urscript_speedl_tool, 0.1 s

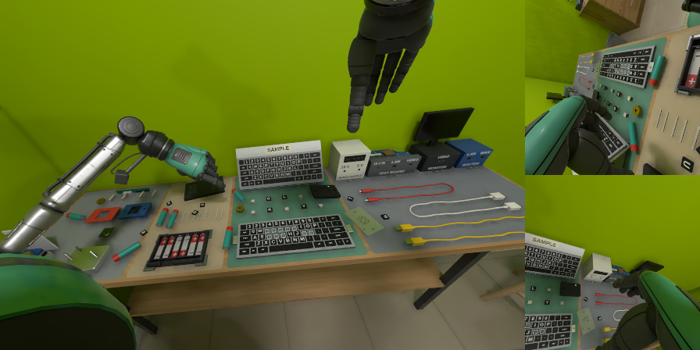R 140 110 296, 0 100 0, 45 0 89, 96, tips 15 -12 123, 21 106 124, 4 106 125, -13 107 122, -28 104 102. L -187 335 430, 19 88 43, -90 -1 43, 54, tips 15 0 125, 16 -94 125, 6 -44 75, -10 -40 66, -21 -39 59. Base. Camera 448, -5 60 79, 100 9 0

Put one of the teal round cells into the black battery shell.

speedl(in_tool([0.000, 0.000, 0.000, 0.00, 0.00, 0.00]), a=5) # right
rq_move(0) # right
set_thumb([0.000, 0.000, 0.000]) # right
set_index([0.000, 0.000, 0.000]) # right
set_middle([0.000, 0.000, 0.000]) # right
set_ring([0.000, 0.000, 0.000]) # right
set_little([0.000, 0.000, 0.000]) # right
speedl(in_tool([-0.005, -0.027, 0.100, 0.33, -0.17, 0.57]), a=5) # left
rq_move(112) # left
set_thumb([0.000, 0.000, 0.000]) # left
set_index([0.000, 0.000, 0.000]) # left
set_middle([0.000, 0.000, 0.000]) # left
set_ring([0.000, 0.000, 0.000]) # left
set_little([0.000, 0.000, 0.000]) # left
set_base([0.000, 0.000, 0.00])
